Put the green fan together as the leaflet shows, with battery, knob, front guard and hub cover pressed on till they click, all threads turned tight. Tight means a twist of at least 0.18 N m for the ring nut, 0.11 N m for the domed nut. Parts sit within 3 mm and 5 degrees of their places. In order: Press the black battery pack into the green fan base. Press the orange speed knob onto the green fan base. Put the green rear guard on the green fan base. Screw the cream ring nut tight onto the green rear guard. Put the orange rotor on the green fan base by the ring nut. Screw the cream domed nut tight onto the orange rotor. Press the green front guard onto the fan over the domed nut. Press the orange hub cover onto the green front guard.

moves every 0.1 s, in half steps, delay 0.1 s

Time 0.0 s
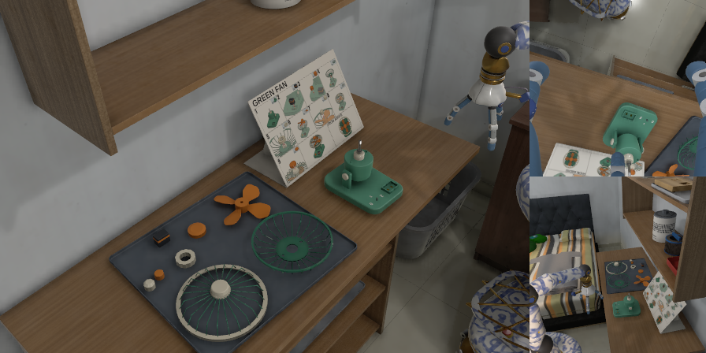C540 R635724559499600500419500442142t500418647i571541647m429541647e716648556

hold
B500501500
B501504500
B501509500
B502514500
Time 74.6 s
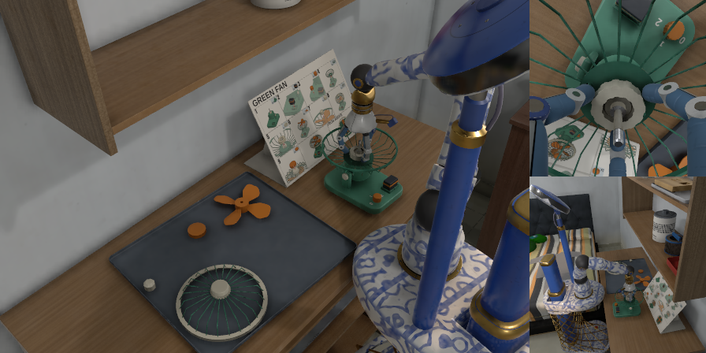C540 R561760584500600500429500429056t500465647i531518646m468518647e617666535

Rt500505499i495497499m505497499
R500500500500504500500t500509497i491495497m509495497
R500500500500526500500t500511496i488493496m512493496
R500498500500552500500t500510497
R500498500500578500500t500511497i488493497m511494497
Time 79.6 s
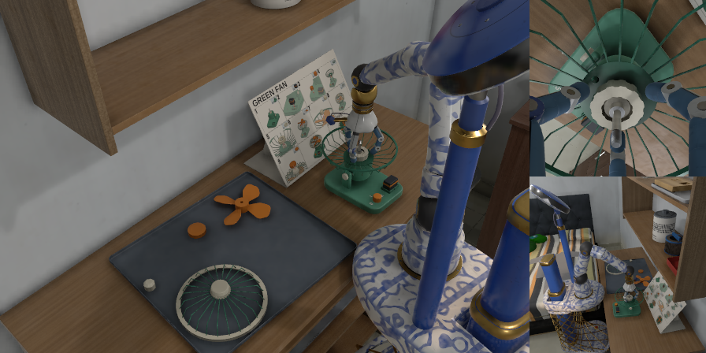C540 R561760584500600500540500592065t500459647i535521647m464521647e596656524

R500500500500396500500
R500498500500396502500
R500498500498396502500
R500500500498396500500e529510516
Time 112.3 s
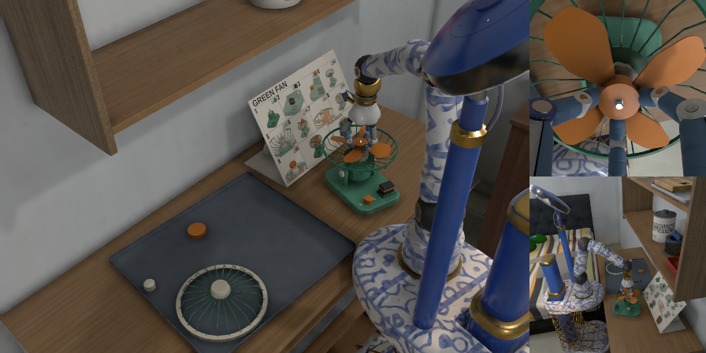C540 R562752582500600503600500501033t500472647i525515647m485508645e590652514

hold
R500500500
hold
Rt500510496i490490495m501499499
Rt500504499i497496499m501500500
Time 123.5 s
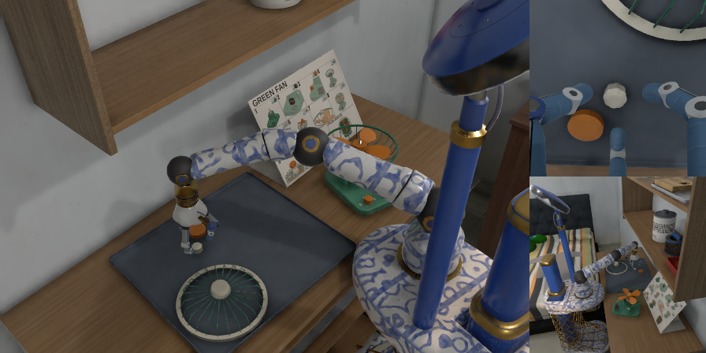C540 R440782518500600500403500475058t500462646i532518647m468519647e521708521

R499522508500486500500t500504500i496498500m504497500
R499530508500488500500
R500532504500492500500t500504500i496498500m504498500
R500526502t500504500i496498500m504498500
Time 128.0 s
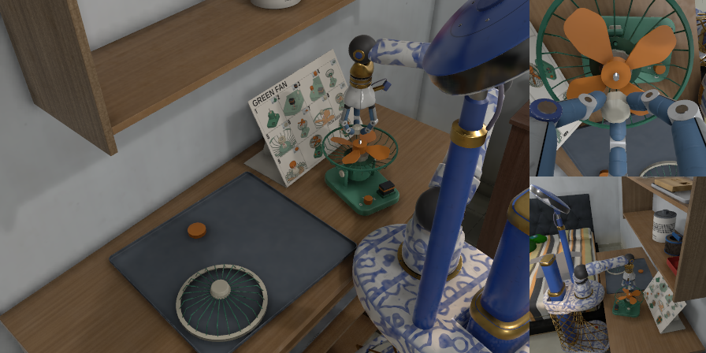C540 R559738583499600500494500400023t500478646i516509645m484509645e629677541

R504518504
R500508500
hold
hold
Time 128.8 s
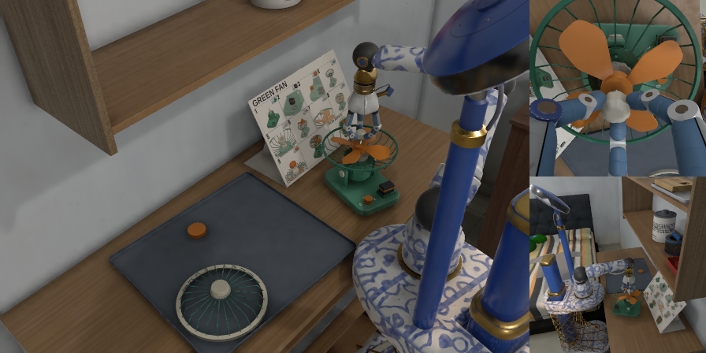C540 R561744584500600500494500400023t500478646i516509645m485509645e630678542

R500516500
R500514500
R500514500
hold
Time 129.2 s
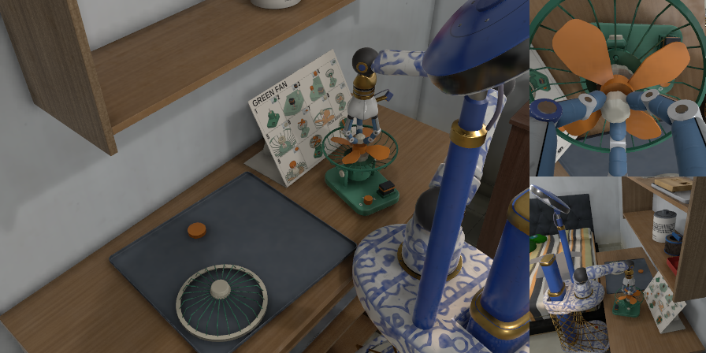C540 R561748584500600500494500400023t500478646i516509645m485509645e631679543

R500502500
hold
Rt500510496i491493496m508493496
R500500500500504500500
R498500500500528500500
R498502500500556498500e487482491
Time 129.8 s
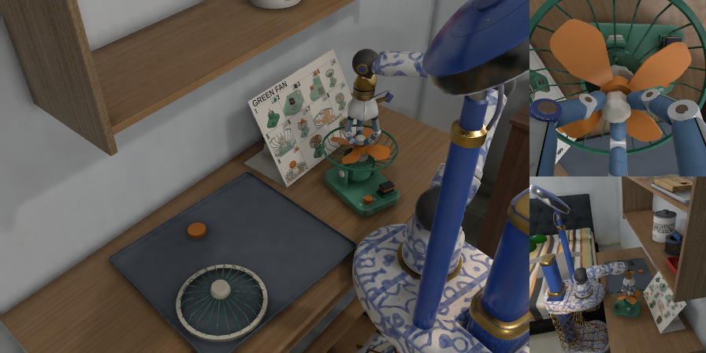C540 R561749584499600500493500400023t500478646i517509645m485509645e631679543

R498502500500582498500
R498502502500602500500
R498500502500610500500
R498500502500612500500e468462472
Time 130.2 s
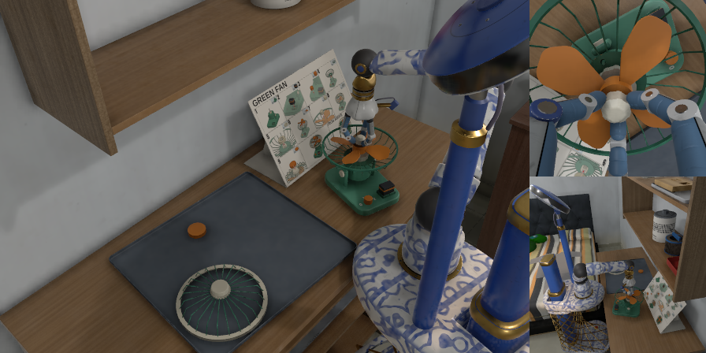C540 R561749584500600500440500420023t500478646i517509646m485509645e627673539

R498502502500612498500
R500502502502612498500
R500500502502612498500e464468471
R500500502500612500500
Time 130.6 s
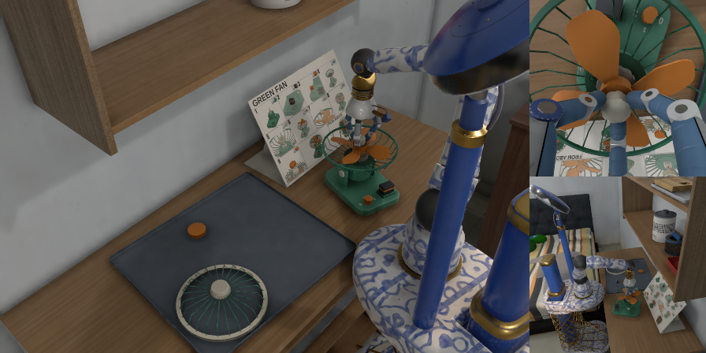C540 R561749584500600500400500491023t500478646i517509646m485509645e619664532

R500500502500612500500
R500500502502610500500i490494495m507492495
R502500502502610500500e468482480
R502500502500612500500
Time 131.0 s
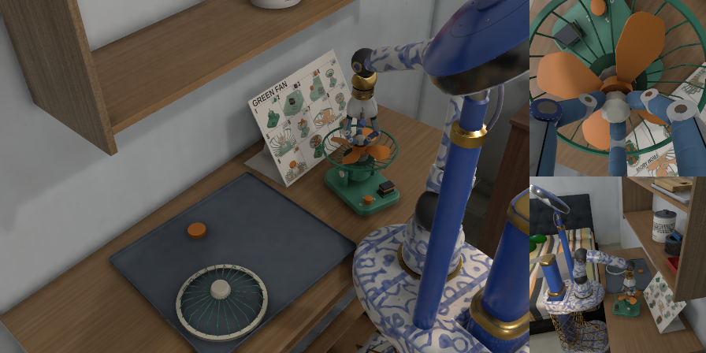C540 R561749585500600500426500568023t500478646i517508645m485509645e610659527

R502500502500612500500
R502500502500610498500
R502500500500610498500e477492486
R502500500502612500500
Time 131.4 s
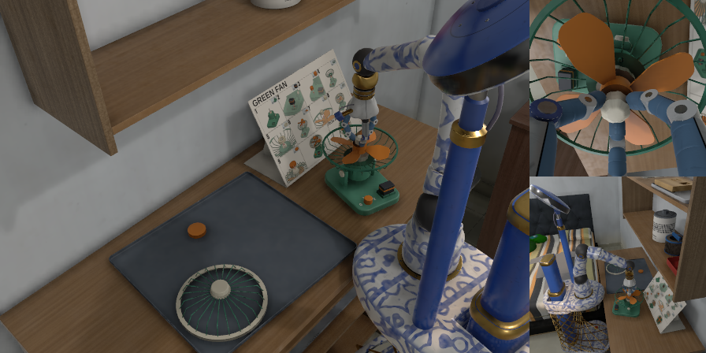C540 R561749585500600500500500600023t500478646i516509645m484509645e604656523

R502500500502612500500
R502500500500610498500
R502500500500610498500e485494493
R500500498502612498500i492493496m509493496
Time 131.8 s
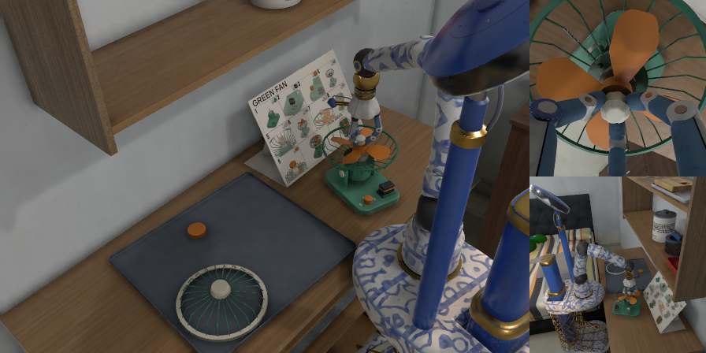C540 R562749585500600500574500567023t500478646i516509645m484508645e599654520

R500500498502612500500
R500500498500612500500
R500500500500612500500
R498500500500608498500
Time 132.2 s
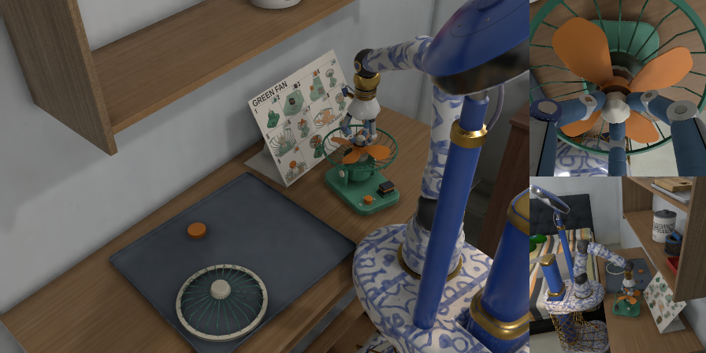C540 R562749584499600500599501490023t500478646i516509645m484509645e595653518

R498500500500592498500t500509496i494493496m508493495e496500498
R498500500500572500500t500508496m507494496
R500500500500540500500i495494497
hold
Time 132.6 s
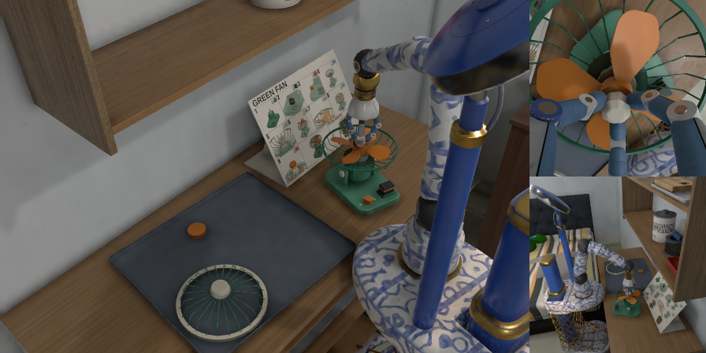C540 R562749584499600500570500429023t500479646i516509646m484509646e594653517

R500500502500502500500t500510496i492493496m508492496
Ri491492495m509492495
Rt500507497i493494497m507494497
R500500502500496500500t500502499i498498499m502498499
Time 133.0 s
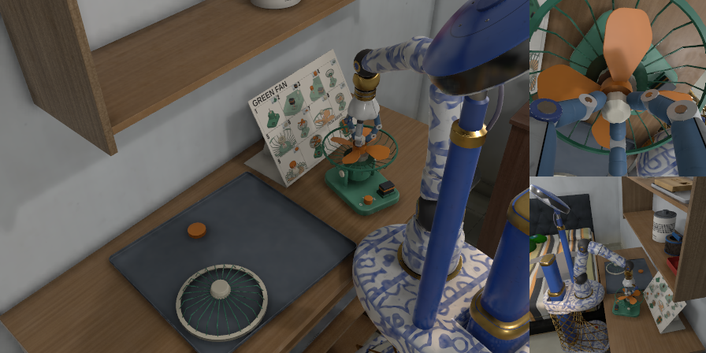C540 R562749584499600500565500424023t500479645i516509646m484509645e593653517

R502500502500492500500t500499500i501500500m499500500
R502500502500488500500t500498500i501500500m499501500
R502500502500480500500t500498500i502501500m499501500
R502500504500462500500t500498500i503501500m498501500
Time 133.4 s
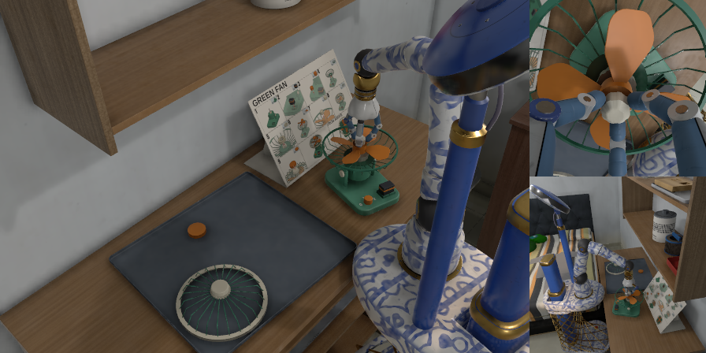C540 R562749584499600500569500428026t500477646i517510646m482510646e594653517

R502500502500442500500t500497500i503501500m498501500
R502500502500420500500t500499500m498501499
R502500502500402500500t500501500m499501499
R502500502500394500500e517504509
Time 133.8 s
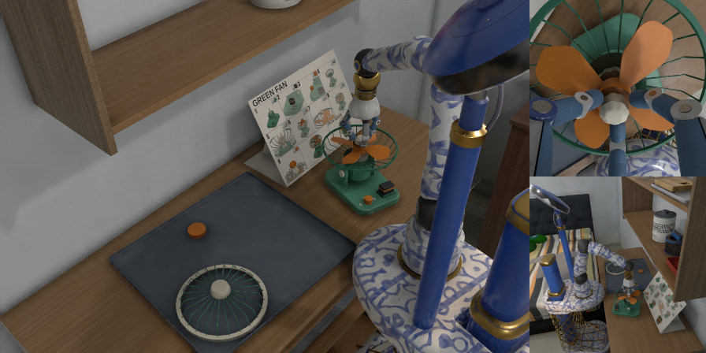C540 R562749584500600500592500462032t500474646i520511646m480511646e594653518

R502500502500394502500t500501500
R500498502500394502500
R498498502500394500500m501500500
R500500502500392500500t500502499e519506513
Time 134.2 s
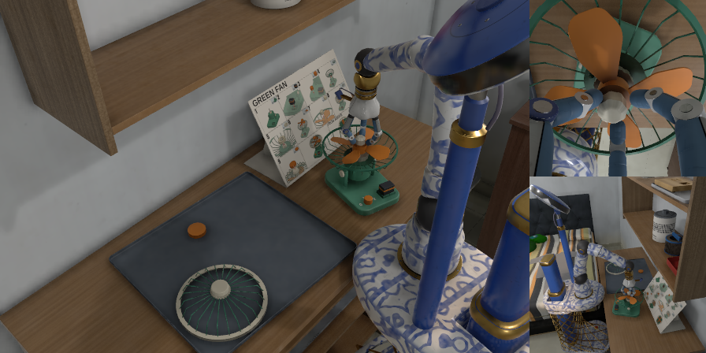C540 R562749585500600500592500539033t500474646i520511646m479512645e598654519

R500500502498392500500
R500500500498394500500t500503499
R498500500500394502500e523508512
R498498502500394502500t500503499
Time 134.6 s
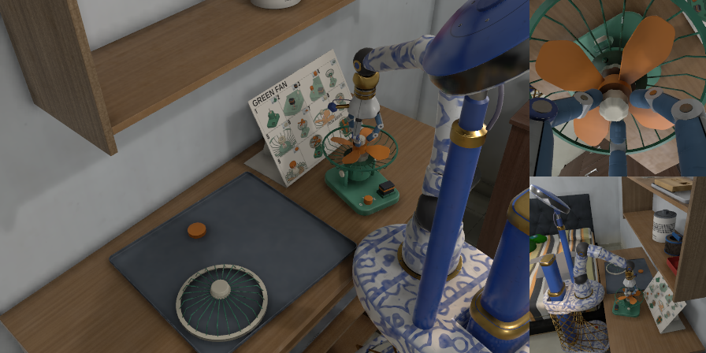C540 R562749585500600500536500593032t500474646i520511646m480512645e601655521

R500500502498394500500t500503499
R498500500498394500500e530514518
R498500498500392502500
R498500500500392502500t500502499
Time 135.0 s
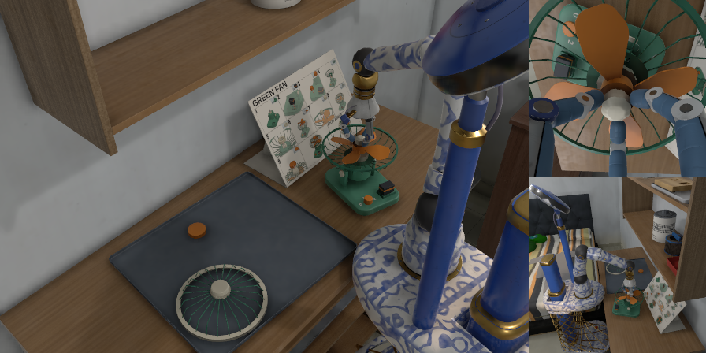C540 R562749585500600500458500591031t500476645i520511646m480512645e607657525

R498500498500394500500e534520525
R498500498498394500500t500499500
R500500498498394500500
R498500498500394500500e536530525
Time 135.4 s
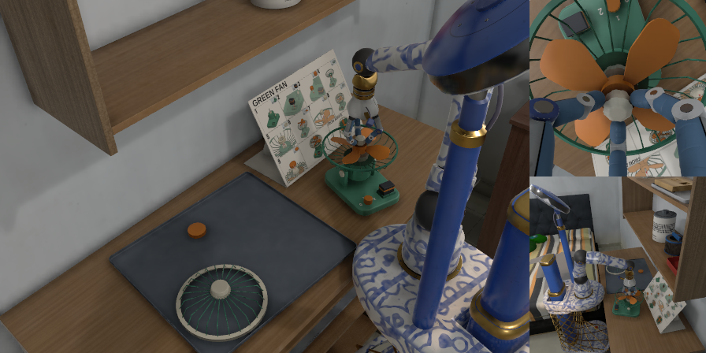C540 R561749585500600500406500533031t500477645i521512646m480512645e615661529

R500498496500396500500
R502498498498410502500t500498501i502501500m497501501
R500500498498432500500i502502500
R500502500500462500500t500498501
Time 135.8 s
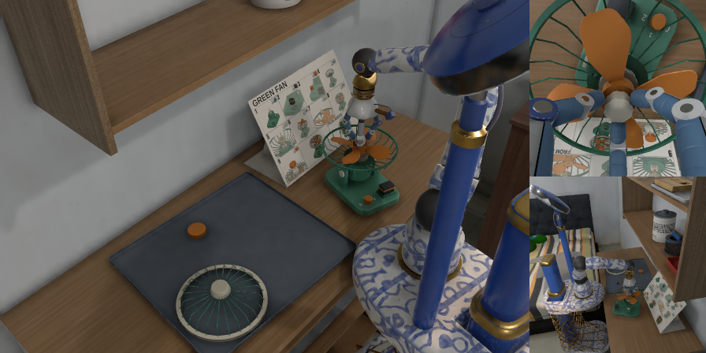C540 R561748585500600500408500460031t500476645i521512646m480512645e622667534

Rt500498501i502501501m498501501
R500500498500498500500
hold
Rt500502500i497499500m502499500
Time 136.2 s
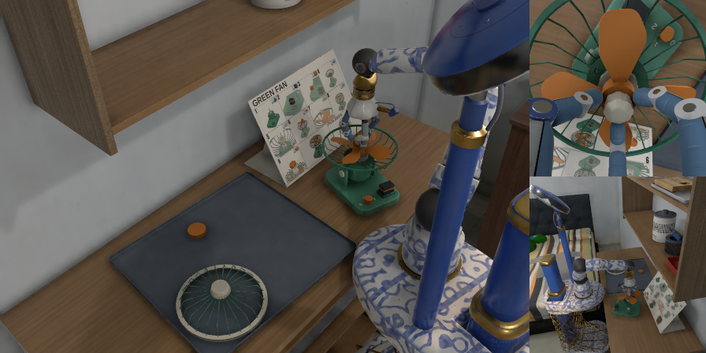C540 R561749584500600500417500445037t500473646i523513647m477513647e623669535

Rt500505500i495497500m505498500
hold
Rt500505500i495497500m504497500
Rt500502500i497498499m503498499
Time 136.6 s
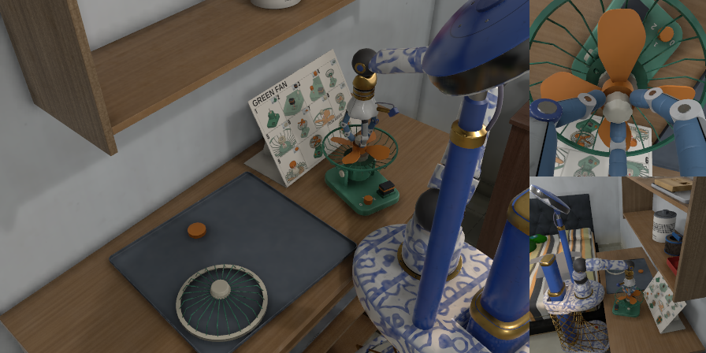C540 R561749584500600500417500445029t500477647i520511647m481512647e623669535

Rt500505498i493496497m506496497
Rt500509496i489494494m511494494
Rt500510495i487493493m513493493
R500498500500504500500m512493494
R500498500500528500500
R500498500500556500500e485482487
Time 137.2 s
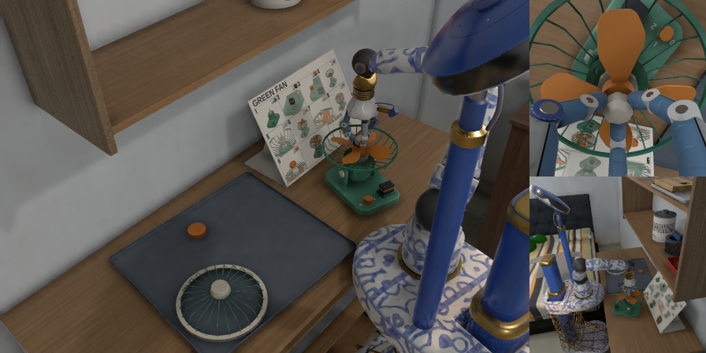C540 R561749584500600500415500448023t500480646i517510646m483510645e623669535

R500498500502582500500
R500498500502600498500
R500498500500608498500e464472473
R500498500500608500500
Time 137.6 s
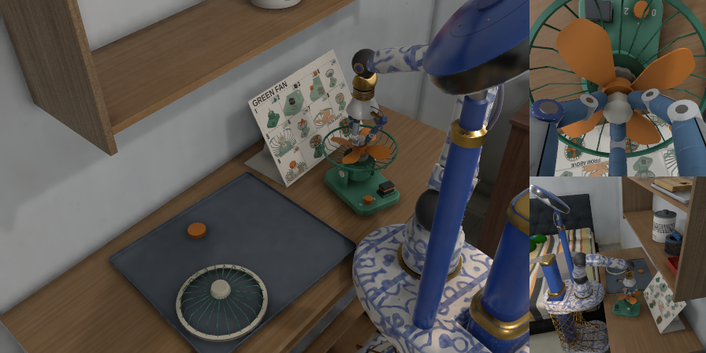C540 R561749584501600500400500510023t500479646i517509646m483510645e617663531

R500496500502608500500
R500496500502608498500e466478477
R500498500500610500500
R500498500500610500500
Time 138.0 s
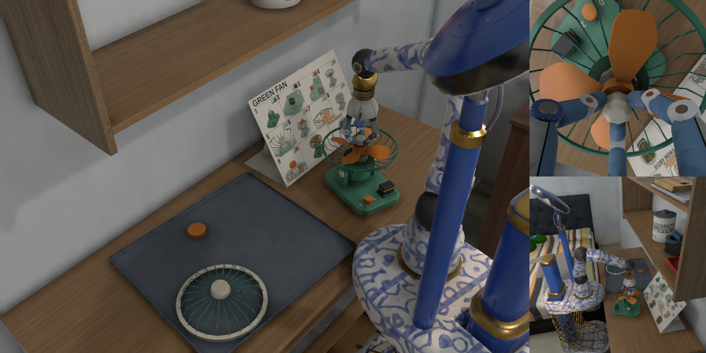C540 R561749584500600500439500579023t500479646i517509646m483510645e610658526

R500496500502608500500
R500496500502608500500e475490484
R500496500500610500500
R500496502500610500500
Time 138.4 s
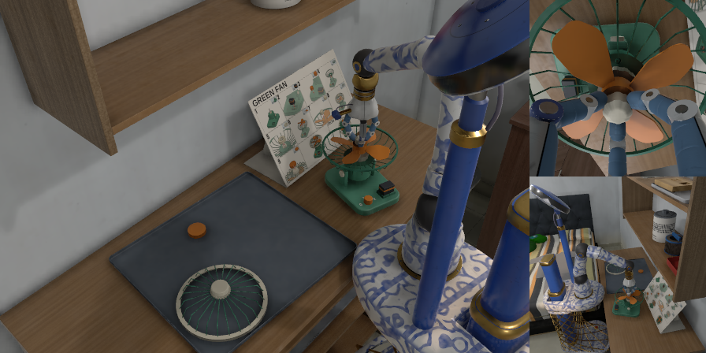C540 R561749584500600500516500599024t500479646i517509646m483510646e603655522

R500496502500608498500
R500496500500608498500
R500496500500610498500e485496493
R500496500502610500500
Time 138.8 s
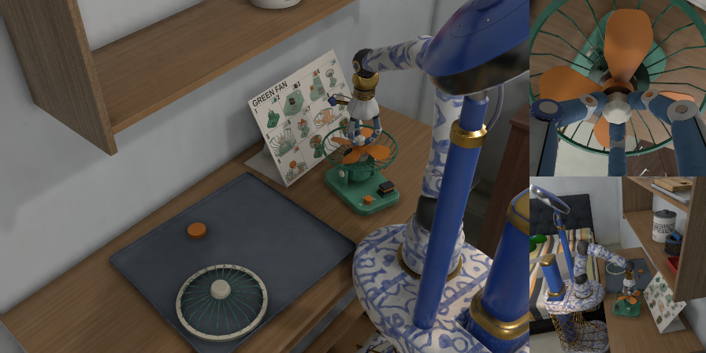C540 R561749584500600500583500556024t500479646i517509646m483509646e598654520

R500496502502608500500
R500496502500608498500
R500496502500610498500
R500496502502606500500
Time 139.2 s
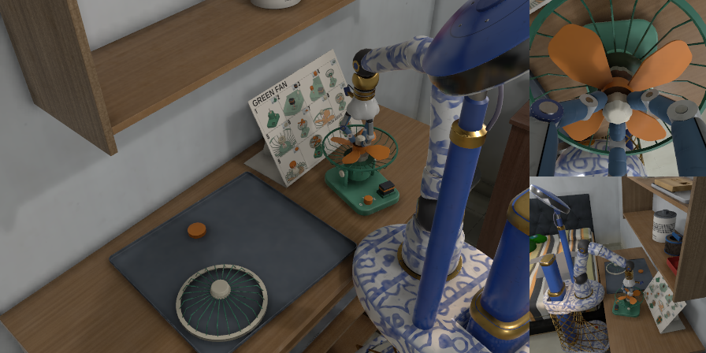C540 R561749584500600499598500478024t500479646i517509646m483510646e595653518

R500496502502590500500i490493494e496498496
R500496502500570500500
R500496502500540500500
hold
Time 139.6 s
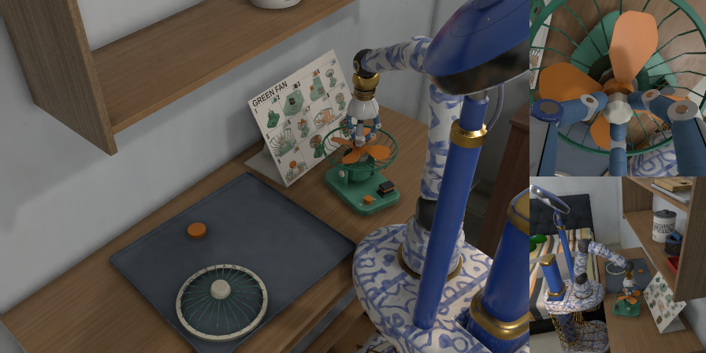C540 R561749584499600500567501426024t500480645i517510646m483510646e593653517

R500496502500502498500
hold
R500496502500498500500
hold
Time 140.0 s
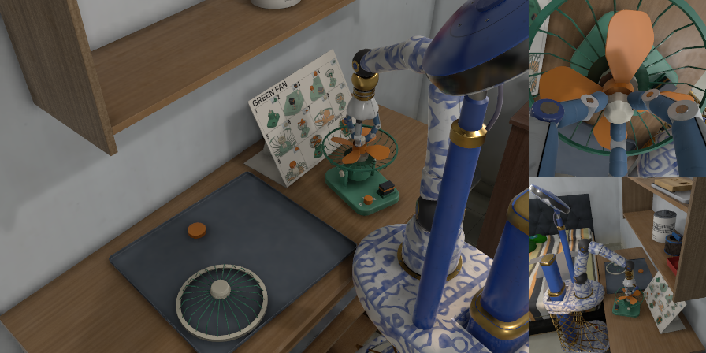C540 R561749584500600500565500424024t500480645i517510646m483511646e593653517

hold
R500496502500496500500t500506498i491494496m509494496
R500496502500492500500t500502499i497498499m503498499
R500496502500486500500t500499500i501500500m499500500
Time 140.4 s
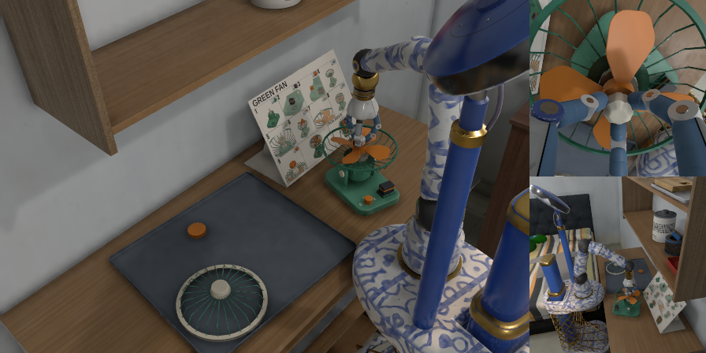C540 R561749584500600500566500425024t500480646i517510646m483511646e593653517

R502498500500480500500t500498500i501500500m499501500
R502498500500462500500t500498500i502500499m499501499
R500500500500440500500t500497500i502501499m499501499
R500500500500416500500t500497500i503502500m498502499
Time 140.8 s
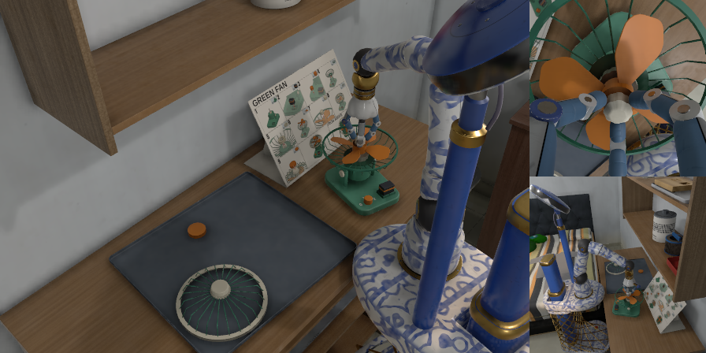C540 R561749585500600500581500442029t500478646i519511646m480512647e593653517

R500500500500400500500
R502500500500394500500t500498500i503501500m498502500e519504507
R500500500498392500500t500498500i502501500
R500500500498392502500t500498501i502501501m498500501
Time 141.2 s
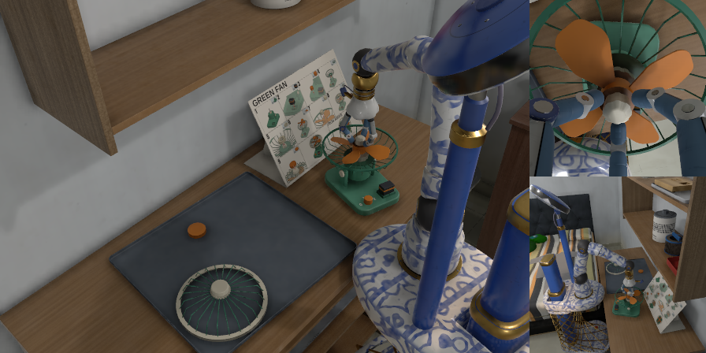C540 R561749584500600500599500512034t500475646i522513646m478514646e596653518

R498500498500392502500t500498501
R500498500500392502500e519504507
R502498500500392500500
R502500500500392500500
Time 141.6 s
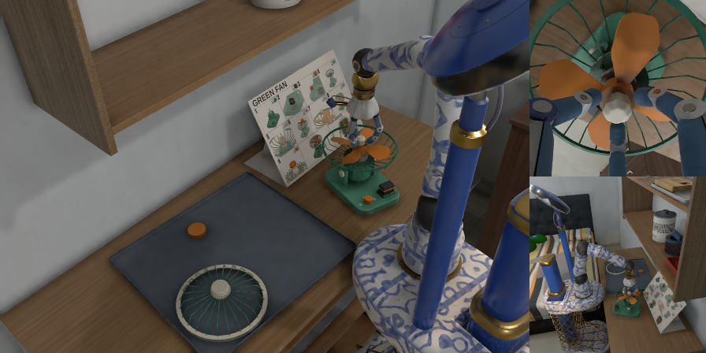C540 R561749585500600500560500580038t500473647i523514647m476514647e599654520

R500500498498392500500e525508516
R500500500498392500500
R500500502498392502500
R498500500500392502500e529512516
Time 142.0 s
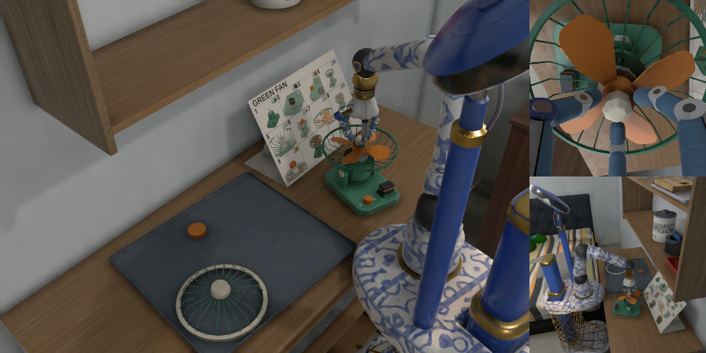C540 R561749584500600500483500599038t500473647i523514647m476513647e604655522

R500500500500392500500
R502500500500392500500
R500500500498392500500e538522523
R500500498498392500500
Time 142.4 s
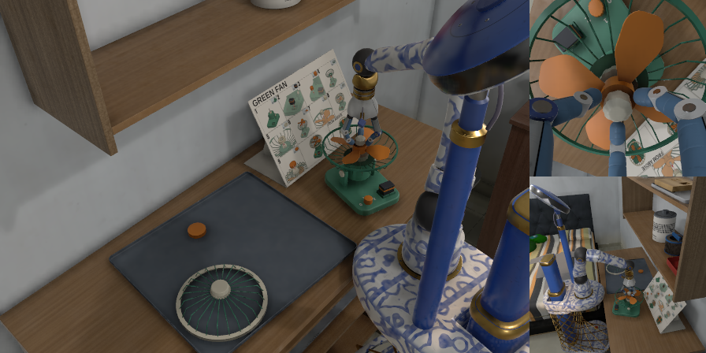C540 R561749584500600500417500556038t500473647i523514647m476513647e610658526

R500500500500392502500
R498500500500392502500e540530529
R500500500498394500500
R500500500498410500500
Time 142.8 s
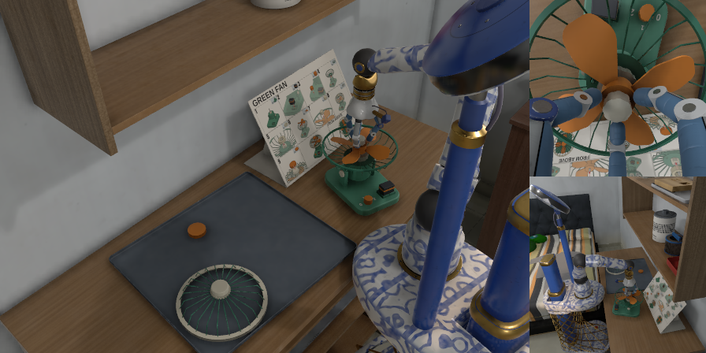C540 R561749584500600500402500478038t500473647i523514647m476513647e619664531

R500500500500430500500
R500500500500460500500
hold
hold
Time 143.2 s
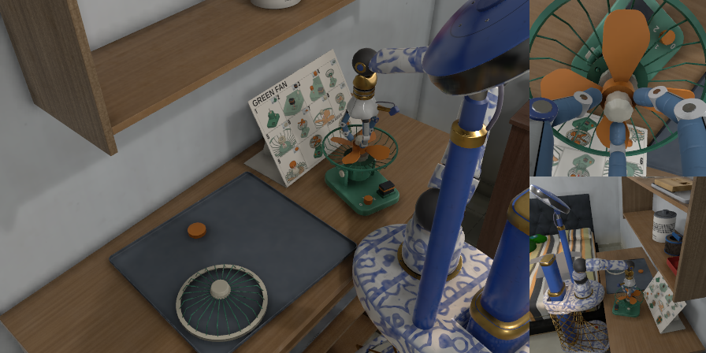C540 R561749585500600500421500439038t500473647i523514647m476513647e624669536

hold
Rt500505500i495497500m505498500
hold
Rt500505500i495497500m505497500
Rt500501499i498499499m502499499
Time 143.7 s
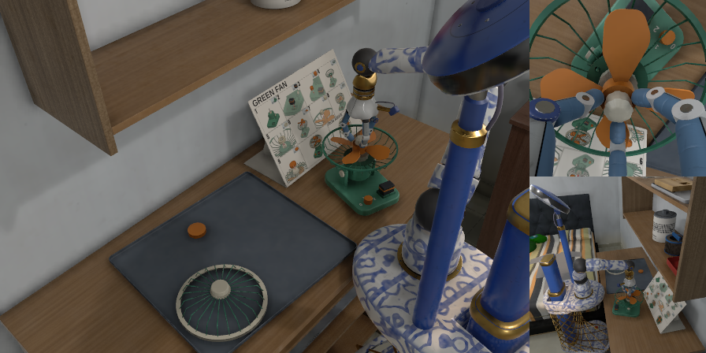C540 R561749585500600500420500440032t500476647i521512647m479512647e623669536

Rt500505498i494496497m506496497
Rt500508497i490494495m509494496
R500500500500514500500t500505499i493496497m505497498
R500498500502542500500t500505499i492496497m506497498e491488491
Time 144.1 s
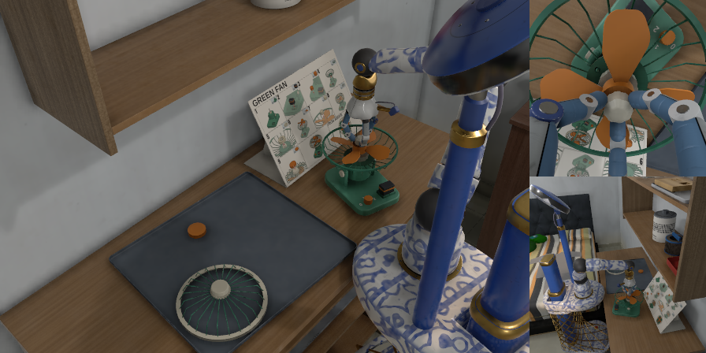C540 R561749585500600500419500441024t500479646i518510646m483510646e623669536

R500498500502570500500t500506498i491495496m507496497
R500500500500594500500i490495495
R500500500500606498500t500507497i489494495m509494496
R500498500500610498500t500508496i487494494m510493495e462472471
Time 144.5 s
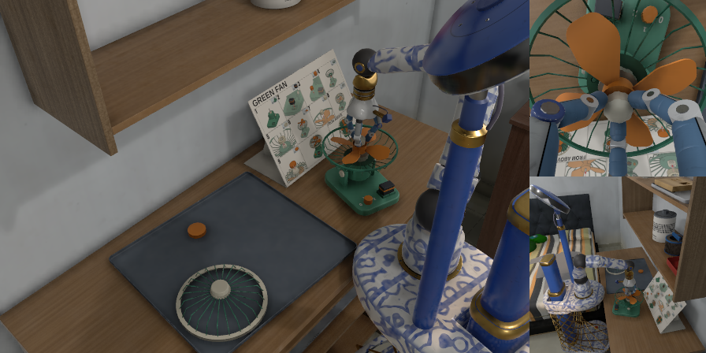C540 R561749584500600500400500494024t500480646i518510646m483510646e619664532

R500498500502610500500t500509495i486493493m511493494
R500498500502610500500t500510496
R500498500500612500500e466480481
R500498500500610500500i487493494
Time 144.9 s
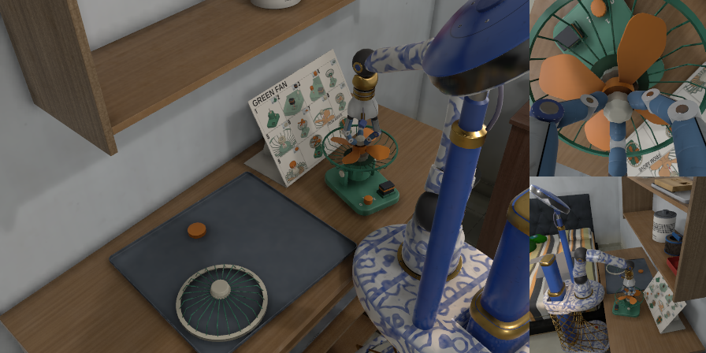C540 R561749584500600500428500569023t500480646i517510646m483510646e610659526

R500498500502610500500
R498498500502610498500
R498498502500610498500e477494490
R500498502500610500500
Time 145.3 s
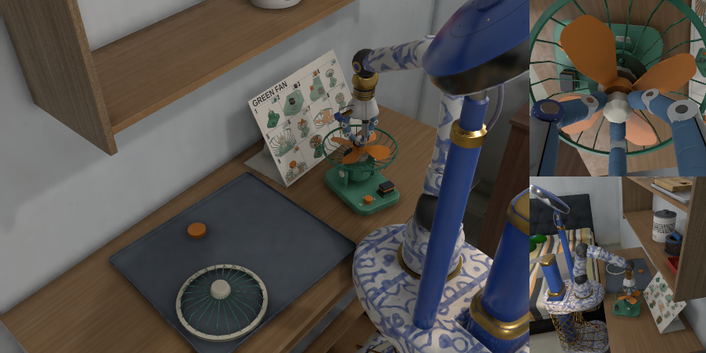C540 R561749584500600500502500600023t500480646i517509646m483509646e603655522

R500498502502612500500
R500498502502612498500
R500498502500610500500e485496491
R500498502500610500500
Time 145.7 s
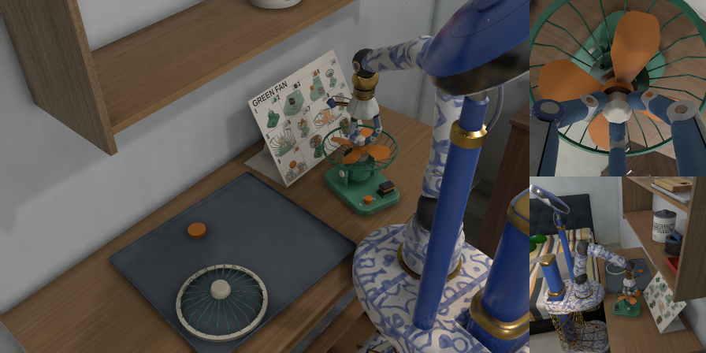C540 R561749584500600500575500566023t500480646i517509646m483509646e598654520

R500498500502610498500
R500498500502610498500
R500498502500610498500
R500498502500610498500e494498498
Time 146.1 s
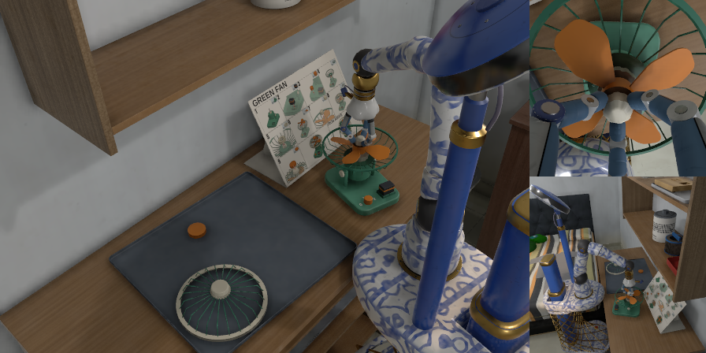C540 R561749584500600500599500489023t500480646i517510646m483510646e595653518

R500498502500602498500
R500496500500584500500
R500496500500556500500
R502498500500524500500
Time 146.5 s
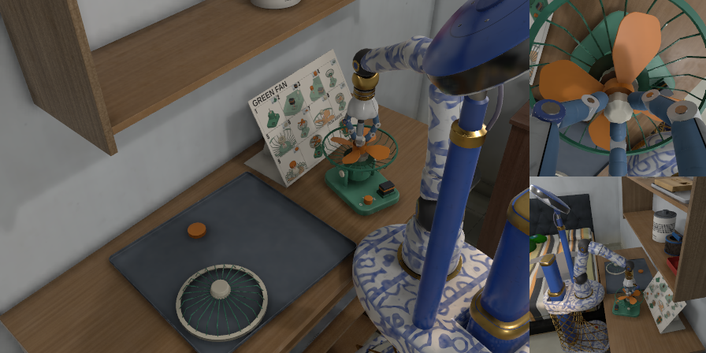C540 R561749584499600500570500429023t500480646i517510646m483510646e593653517

Rt500507496i490494495m511494495
Rt500506497i492496496m509495496
hold
Rt500503499i496498498m504497498
R500498500500496500500t500501500i500499500m501500500
R500498500500490500500t500499500i501500500m499500500
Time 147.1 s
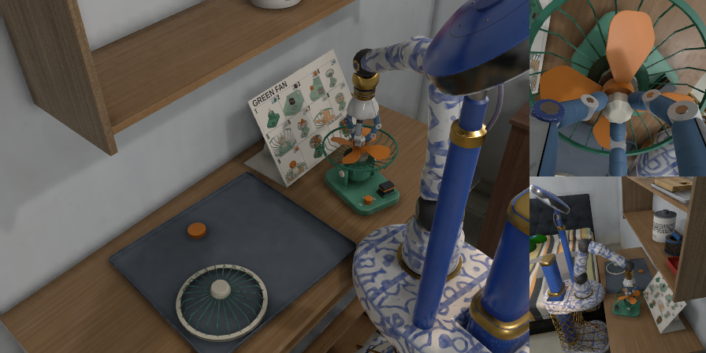C540 R561749584500600500566500425025t500480646i517511646m482510646e593653517

R500498500500486500500t500499500i501501500m499501500
R500498500500474500500t500498500i502501500m498501500
R500498500500454500500t500497500i502501500m498502500
R500500500500432500500t500495500i505502500m496503500
